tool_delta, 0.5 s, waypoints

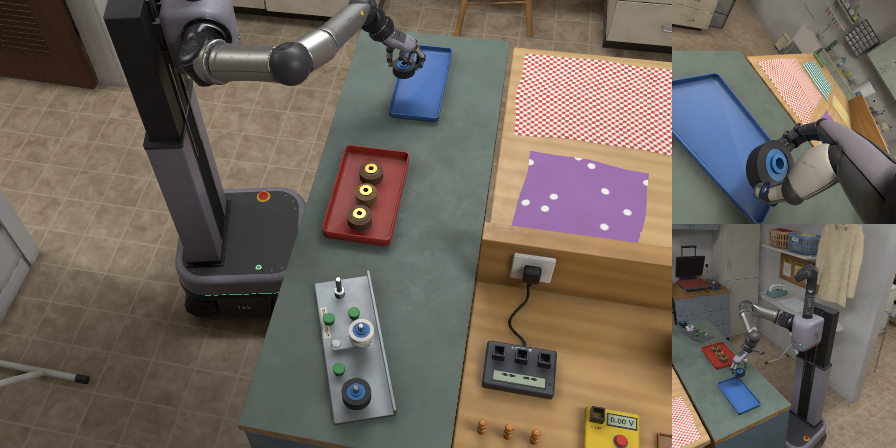R 81 1364 1514, 1 100 0, 99 -1 -16, 51, tips 13 6 105, 20 70 106, 5 71 105, -9 36 48. Base. Camera 2381, -5 80 60, 100 7 0

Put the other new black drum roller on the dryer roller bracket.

R289446485501500514485t501515499i499494500m500492498r500500500 B500500500
